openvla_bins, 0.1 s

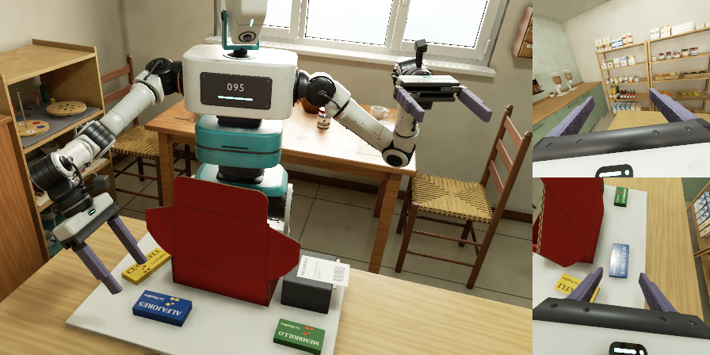R -294 203 889, 49 83 28, -30 46 -84, 84. L 378 -128 848, 6 55 -83, -100 1 -6, 128. Base. Camera 733, 5 -87 -49

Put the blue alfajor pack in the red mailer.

140 138 133 131 121 133 162 128 128 128 128 128 128 255 128 128 128
